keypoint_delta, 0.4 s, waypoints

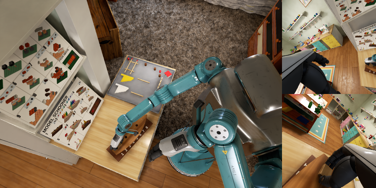R -149 1162 241, 1 100 0, -65 1 -76, 28, tips 15 24 124, 21 67 125, 4 67 125. L 89 603 110, 0 100 0, 94 0 33, 96, tips 15 12 123, 21 -106 124, 4 -106 125. Base. Camera 1273, 0 88 47, 100 0 0

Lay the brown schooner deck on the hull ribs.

R500506500491500489509500511t503533488i499479493m501488496 L500500500500500500500500500 B500500500
